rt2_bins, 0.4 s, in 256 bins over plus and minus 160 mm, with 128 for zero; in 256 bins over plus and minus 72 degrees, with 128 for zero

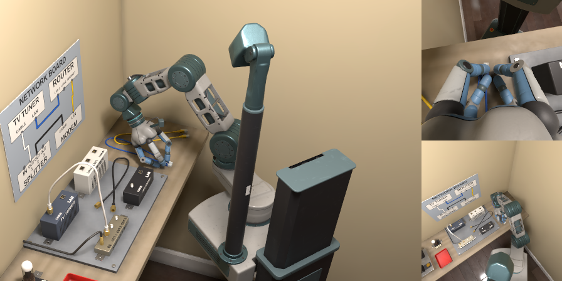R 428 131 26, -52 -30 -80, 13 90 -43, 18, tips 0 -19 157, 19 0 157, 0 18 157, -14 0 155. Base. Camera -910 912 1312, 64 -47 -61, -55 -83 7

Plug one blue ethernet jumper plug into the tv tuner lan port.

0 101 112 128 128 128 128 226 128 128 128 128 128 128 128 128 128 125 128 129 128 128 128
